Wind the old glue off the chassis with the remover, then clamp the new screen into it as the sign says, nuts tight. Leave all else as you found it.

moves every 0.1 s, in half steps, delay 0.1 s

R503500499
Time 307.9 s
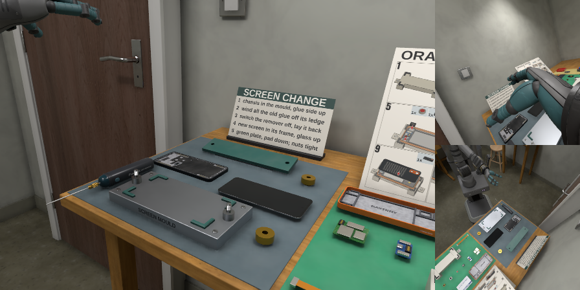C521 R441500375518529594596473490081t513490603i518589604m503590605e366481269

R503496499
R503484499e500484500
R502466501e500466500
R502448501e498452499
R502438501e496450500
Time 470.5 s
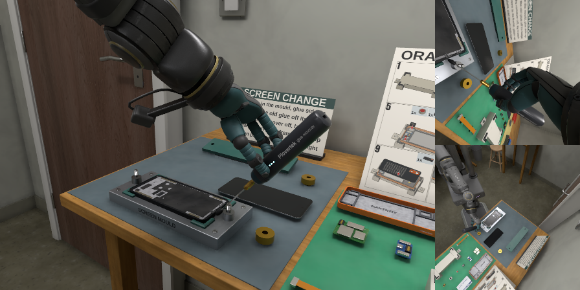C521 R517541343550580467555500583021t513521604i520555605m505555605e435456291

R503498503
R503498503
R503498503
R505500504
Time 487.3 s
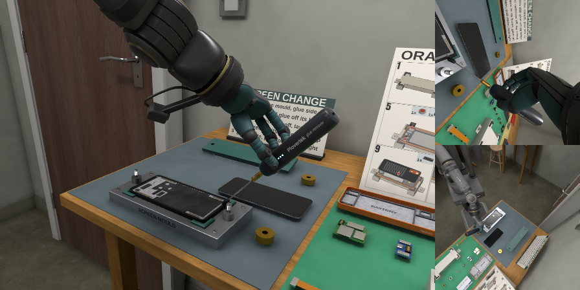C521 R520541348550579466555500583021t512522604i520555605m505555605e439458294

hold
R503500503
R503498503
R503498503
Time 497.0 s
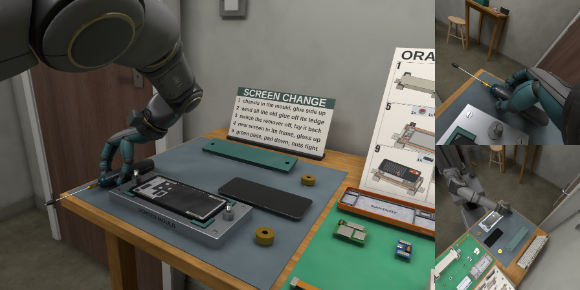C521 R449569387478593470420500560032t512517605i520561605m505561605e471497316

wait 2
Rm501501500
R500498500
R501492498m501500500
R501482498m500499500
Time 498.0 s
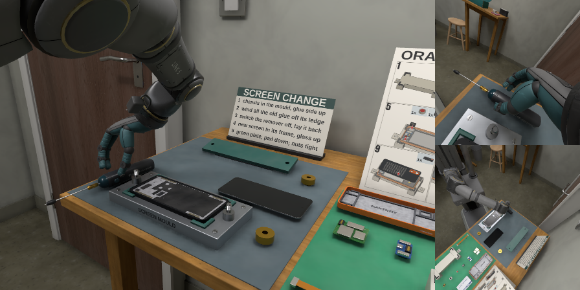C521 R450562387478593470420500560038t512514605i520564605m506565605e471494315

R570458458514530488500
R580474452514534487500
R585486450515538485500
R586488448516538483500
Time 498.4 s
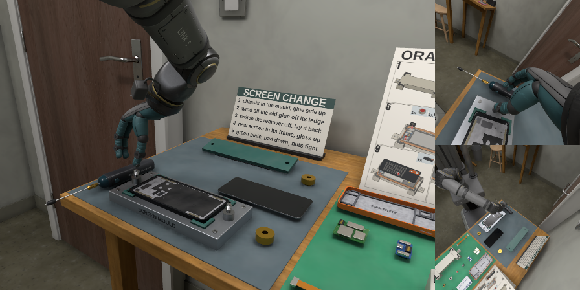C521 R461555380480596481433501574038t512514605i520564605m506565605e472484303

R586490448516538483500
R585490450515538485500
R585490450515538485500
R585490450516538483500
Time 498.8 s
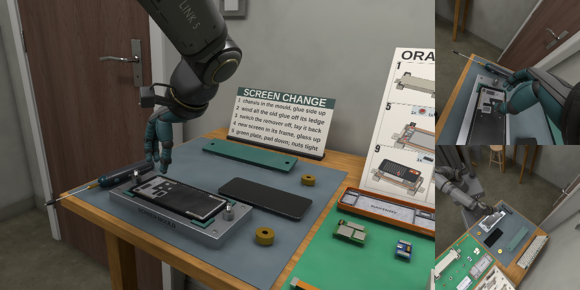C521 R476554371487599494452499588038t512514605i520564605m506565605e470476289

R585490450516538483500
R585490450516538483500
R582490451515538485500
R582490451515538485500
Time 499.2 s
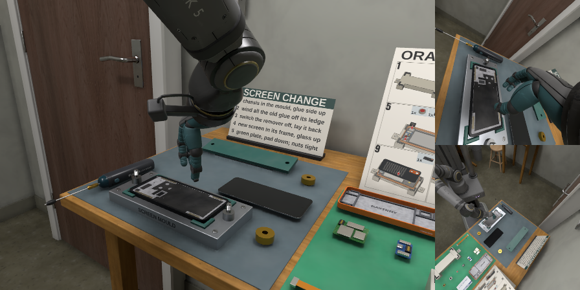C521 R491552363498600506473494596038t512514605i520564605m506565605e467472278

R582492451516538483500
R584492451516538483500
R579492453513536484500
R575492458513534486500
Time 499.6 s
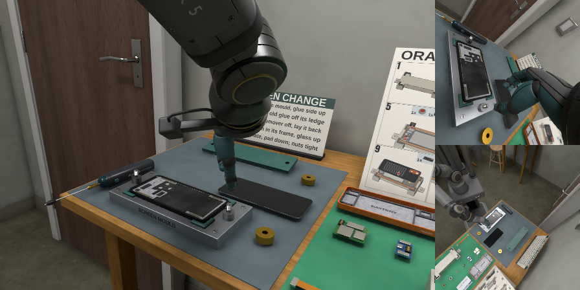C521 R506551354510598514495486599038t512514605i520564605m506565605e464470268

R563494464512528488500
R549496471508522491500
R529496482505514493500
hold
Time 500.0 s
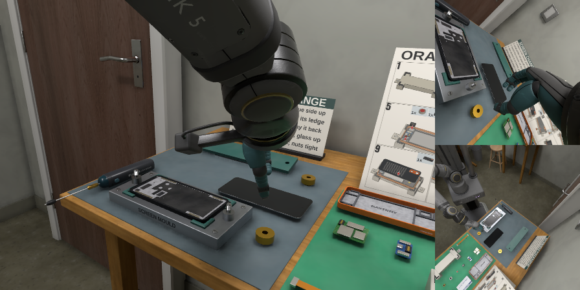C521 R517550348520596518510480597038t512514605i520564605m506565605e463472262

hold
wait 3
R499502502
hold
hold
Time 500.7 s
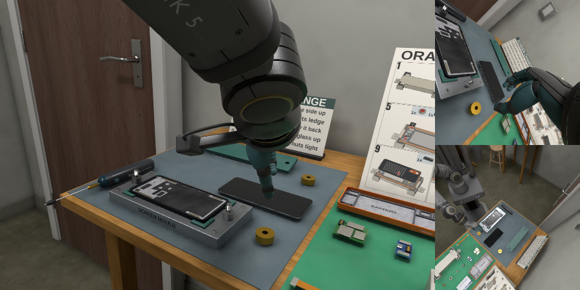C521 R517549348521596518511479597038t512514605i520564605m506565605e463472261

hold
B500501500
B500509500
B501522500
B503538500
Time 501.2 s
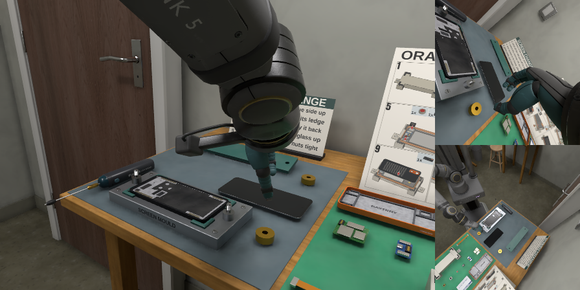C521 R517550348521596518511479597038t512514605i520564605m506565605e462472262

R497500507 B504550501
B504559501
B504563501
B504563500
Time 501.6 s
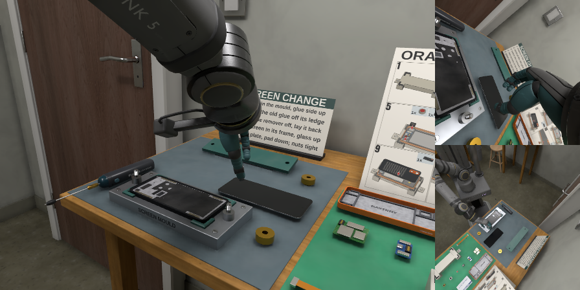C521 R508550365521596518511479597038t512514605i520564605m506565605e453472278

B504558500
B504550500
B503538500
B502524500
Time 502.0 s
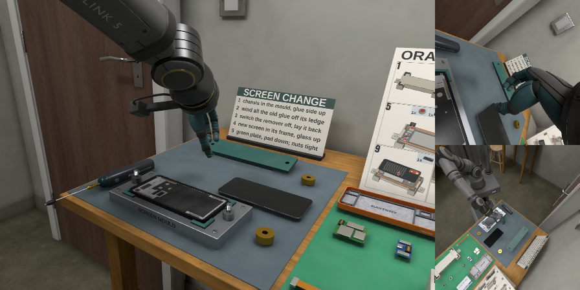C521 R495550386521596518511479597038t512514605i520564605m506565605e441472299

hold
hold
hold
hold
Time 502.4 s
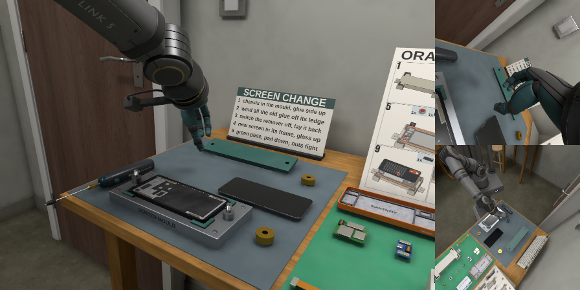C521 R492550391521596518511479597038t512514605i520564605m506565605e438472304

hold
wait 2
Ri500501500
Rt500497500i500505501m500502500
Rt500488501i499513501m499509501
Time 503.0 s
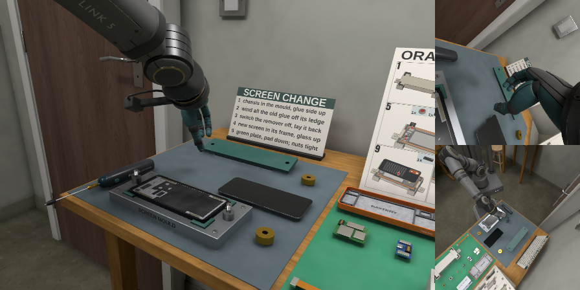C521 R492550391521596518511479597038t512514605i520564605m506565605e438472304

Rt500480500i498521500m499518501
Rt500479498i498520498m498522500
Rt500485498m498517499
hold
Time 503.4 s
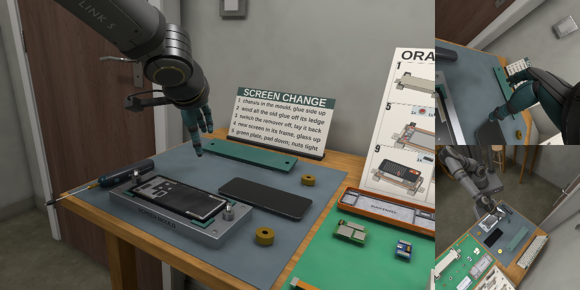C521 R492550391521596518511479597078t512495605i518587605m504584606e438472304

hold
hold
R521504487503510499500
R544508473503522499500t500501501i500501500m500499500
R569514456505534498500
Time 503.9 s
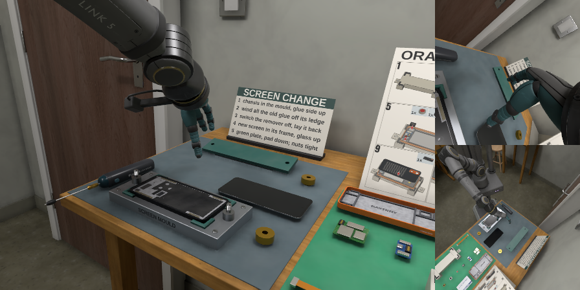C521 R493550391521596518511479597081t512490603i518588605m503589605e438472304

R580516450506540496500t500502501i500499500m500498500
R587516446508542497500
R586516448508542497500m500498500
R577514453506538496500
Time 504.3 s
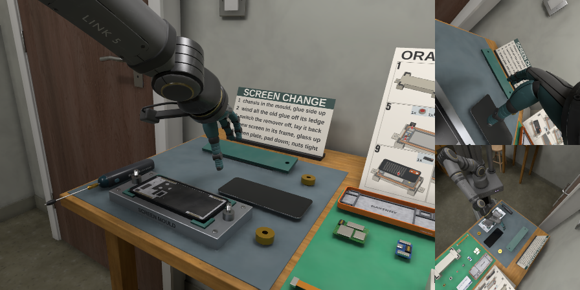C521 R506552382526595516532475591081t512492604i518587605m503588605e440475301

R565512460504532495500
R541508476503522497500
hold
hold
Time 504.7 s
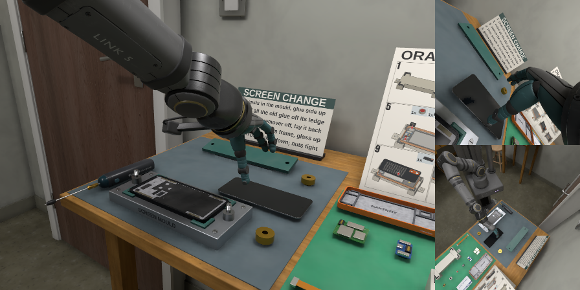C521 R518555375531594514550472582081t512492604i518587605m503587605e442477300

hold
hold
R506514502494500515500
R511528505488500528500
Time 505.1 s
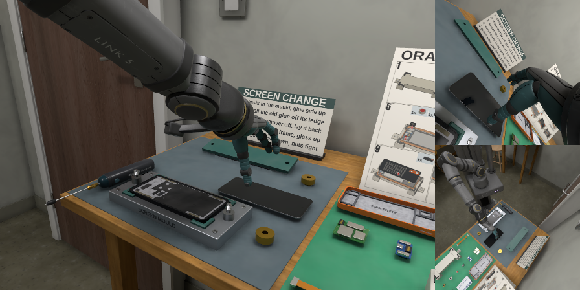C521 R518555374531594514551471581081t512492604i518587605m503587605e442478300

R517538507482500536500
R516538509482500536500
R515542506483500534500
R513546506485500529500
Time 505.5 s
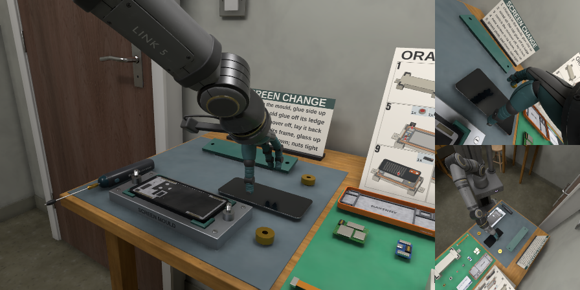C521 R520562375511599505555490583081t512492604i518587605m503587605e445476314

R507548503489500519500
R504540502
R500526500
hold
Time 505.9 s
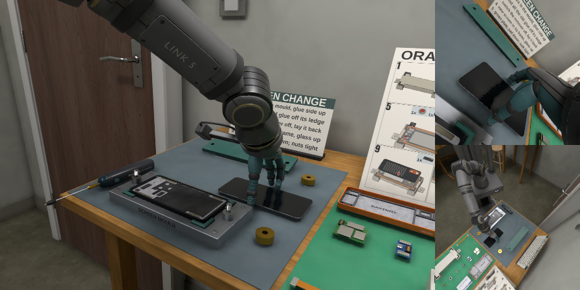C521 R521570376500600499555501583081t512492604i518587605m503587605e450480322

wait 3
R500502500
Rt500505501i500495501m500497500
Rt500507501i500493501m500495500
R501502498
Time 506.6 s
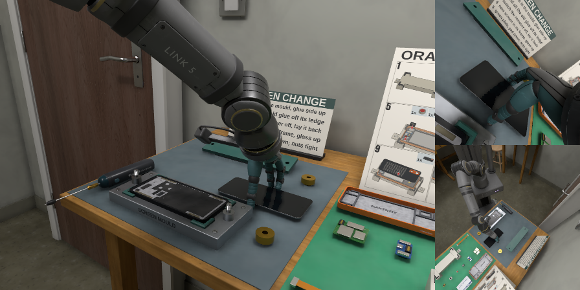C521 R521570376500600500555500583081t512492604i518586605m503586605e450481322

Rt500504500i500496500m500494500
Rt500503500i500496500m500494501
Rt500498500i500501500m500494501
Rm500494501
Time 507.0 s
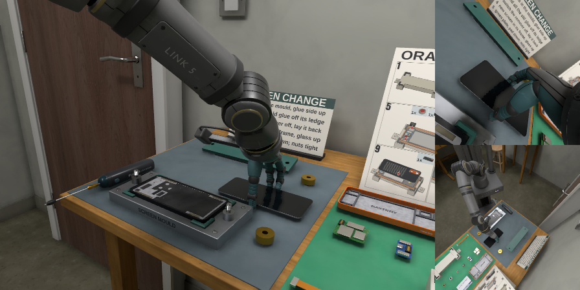C521 R521570376500600500555500583072t512498605i518580605m503584605e450481322

hold
hold
Rt500499500
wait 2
Rt500503500i500499500m500499500
Rt501508501i500496500m500497500
Rt501512502i500493501m500496500
Rm500495500
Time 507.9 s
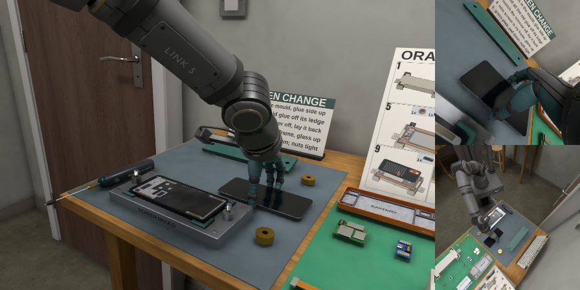C521 R521570376500600500555500583071t513498605i518580605m503583605e450481322

Rt500509501i500493501m500494500
R500498500
R500492500i499492501
R500470500
R498448499
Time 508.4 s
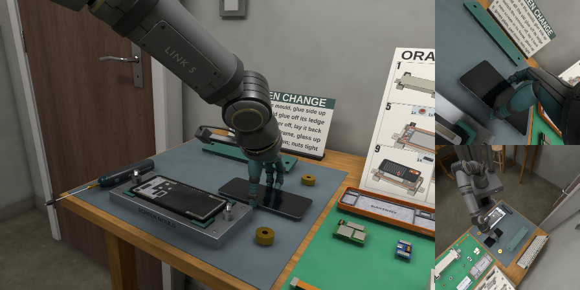C521 R521570375500600500555500583068t513499605i518580606m503580605e450481322

R485428495
R463424490
R432444481
R404470474
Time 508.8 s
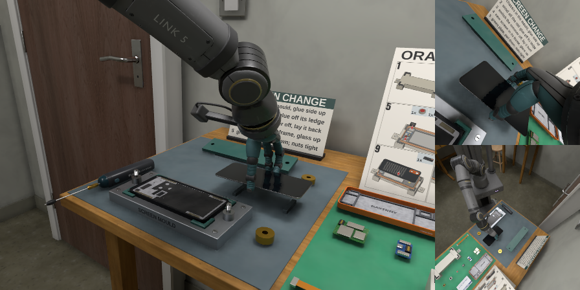C521 R519560375500600500555500583068t512499605i517579606m503580605e445474322

R389492470
R385498468
R389500470
R397502471
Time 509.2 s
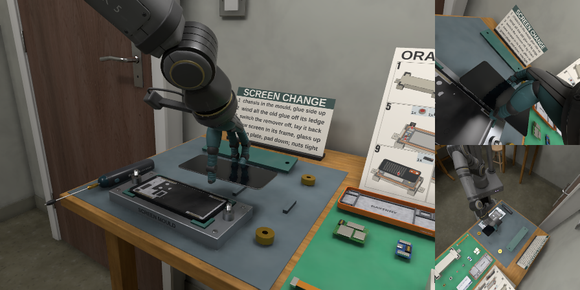C521 R501556371501600500555500583068t512499605i517579606m503580605e432464317

R416514477
R438528482e474490489
R465538489
R485538495
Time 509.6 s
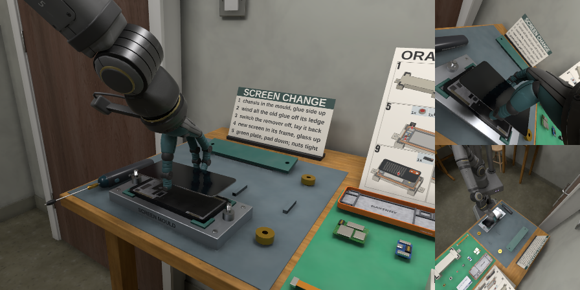C521 R485558367501600500555500583068t512499605i517579606m503580605e422459315

R498526499
R500514500
hold
hold
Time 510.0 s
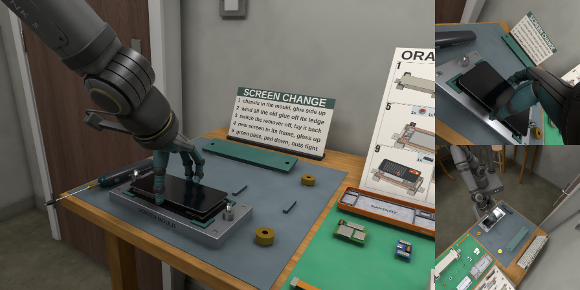C521 R483563366500600500555500583068t512499605i517579606m503580605e425461312

hold
hold
hold
R503498499
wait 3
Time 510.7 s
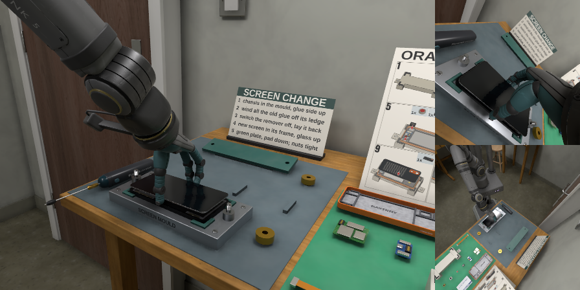C521 R483563366500600500555500583068t512499605i517579606m503580605e425461312

R504502500504502502500t499509501i500495501m500498501
R509504499507502503500t499508500
R510506498t499507500
R505506498i500495500
R503506499t500506501
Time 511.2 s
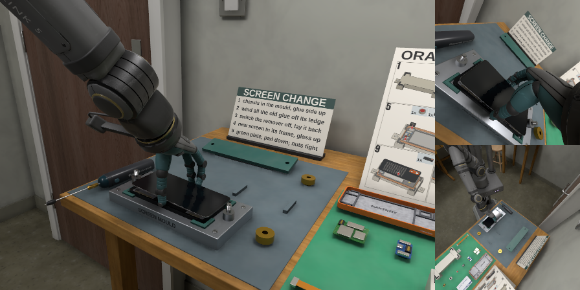C521 R484564366499600502556499583068t512499605i518580606m503580606e426462310

R500504500t500505501i500497500m500499500
Rt500502501i500499501
Rt500501500i500501501m500501500
Rt500499500i500501500m500502500
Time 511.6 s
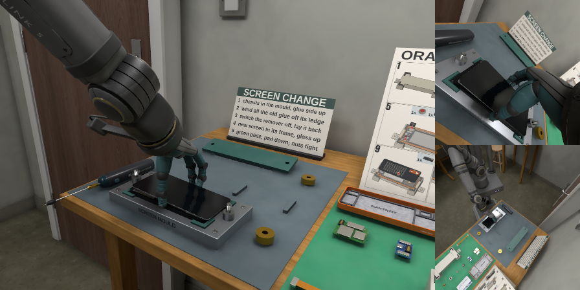C521 R484564366499600503556498583070t511498605i518580606m503580606e427463309

R499500502i500501500
R488496508
R478492515
R472494519
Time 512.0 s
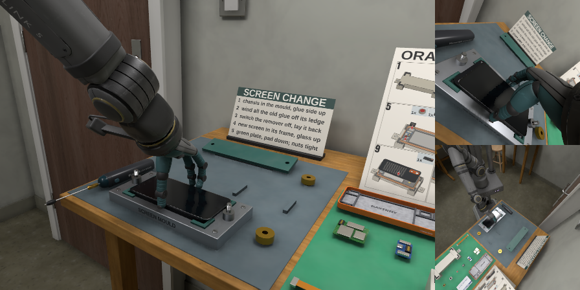C521 R484564366499600503556498583073t511496605i518581606m503582606e427462309

R476498516t501499500m500501500
R485500509i500501500
hold
Rt501499500i500502500
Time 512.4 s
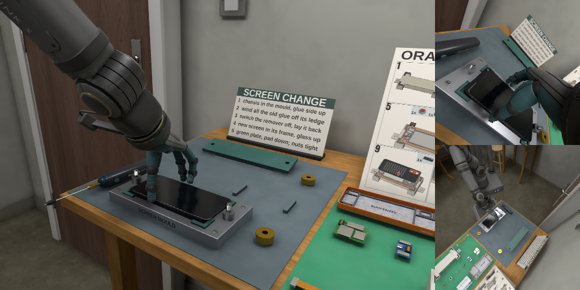C521 R479564369499600503556498583074t512496605i518582606m503583606e425461310

Rt501502499i500500499m501499499
Rt501504499i500498499m501496499
Rt500504500
Rt500504500i500497499m500495500
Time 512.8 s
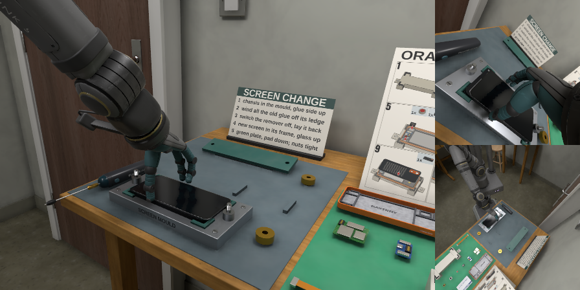C521 R479563369499600503556498583070t513499604i518581606m504581605e425461310

Ri500499500m500499500
Rt500507501i500497501m500498501
Rt500509500i500495501m500497500
Rt500509500
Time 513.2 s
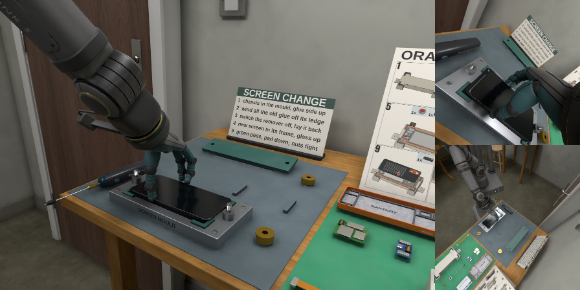C521 R479563369499600503556498583064t513502605i518579606m504578605e425461310

hold
R500504500t500505500i500497500m500497500
Rt500502500i500499500m500498500
R502506501t500501500
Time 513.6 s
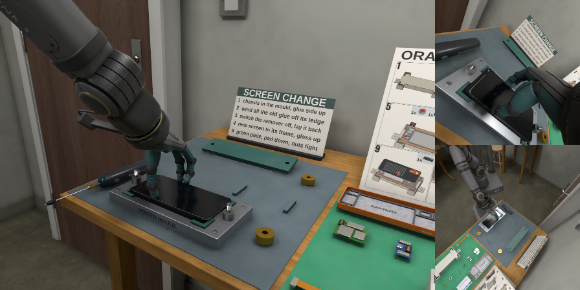C521 R479563369499600503556498583056t513507605i518575606m504577605e425461310

R502508501t499500500i500501500
R501508503m500499500
Rt500499500i500502499
R503508503
